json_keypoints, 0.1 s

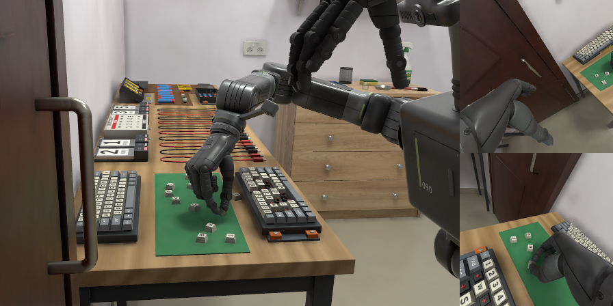R 549 -34 29, -15 22 -96, 82 57 0, 0, tips 15 35 123, 16 56 124, 7 44 66, -9 40 59, -21 40 53. L 462 298 320, 0 0 -100, -100 0 0, 96, tips 15 12 123, 21 -106 124, 4 -106 125, -13 -107 122, -28 -104 102. Base. Camera 678 793 387, -17 -94 -29, -99 16 4
{"right": {"points": [567.2, -60.1, 145.0, 540.6, -39.6, 29.3, 557.0, -28.2, 29.3], "thumb": [15.1, 35.0, 123.4], "index": [16.3, 55.6, 124.3], "middle": [6.7, 43.8, 66.4], "ring": [-9.4, 39.9, 59.1], "little": [-21.1, 40.1, 53.5]}, "left": {"points": [462.5, 298.4, 439.9, 404.1, 298.4, 320.1, 520.1, 298.4, 319.7], "thumb": [15.1, 12.0, 123.1], "index": [21.1, -105.7, 124.2], "middle": [4.0, -106.2, 125.3], "ring": [-12.5, -106.9, 121.5], "little": [-28.1, -104.4, 102.2]}, "base": [0.0, 0.0, 0.000]}

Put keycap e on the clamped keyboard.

{"right": {"points": [545.5, -28.0, 150.9, 539.7, -38.3, 31.0, 556.1, -26.9, 30.9], "thumb": [15.7, 35.9, 123.1], "index": [16.4, 54.7, 124.6], "middle": [6.6, 43.7, 66.2], "ring": [-10.4, 41.4, 59.2], "little": [-21.0, 40.9, 53.4]}, "left": {"points": [462.3, 299.3, 439.7, 403.8, 299.1, 319.9, 519.8, 299.1, 319.5]}, "base": [-0.1, 0.1, 0.000]}
